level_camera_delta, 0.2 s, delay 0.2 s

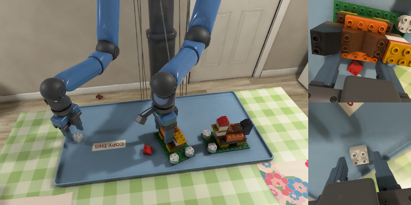R -336 626 490, 0 100 0, -40 0 -92, 47. L 14 588 452, 0 100 0, 43 0 -90, 62. Base. Camera 674, -3 69 72, 100 4 0

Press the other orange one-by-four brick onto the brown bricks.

R500511501500500500500 L501507502500500500490 B500500500
